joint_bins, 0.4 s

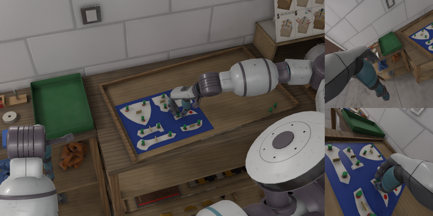R joints 138 41 -103 112 66 -55 54, 761 -29 46, 3 1 -100, 89 46 3, 12, tips 21 41 154, 34 74 155, 9 73 155. L joints 44 86 33 111 89 -95 19, 561 563 310, 0 0 -100, -100 0 0, 119, tips 21 14 152, 30 -130 154, 6 -130 154. Torso joints 291. Base. Camera -179 544 1221, 61 -32 -72, -45 -89 1

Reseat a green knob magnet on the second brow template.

136 128 131 137 132 115 139 49 129 128 127 128 129 128 128 130 128 128 127 128 129 127 128 128 255 128 128 128 128 128 128 128 128 128 130 128 128 128
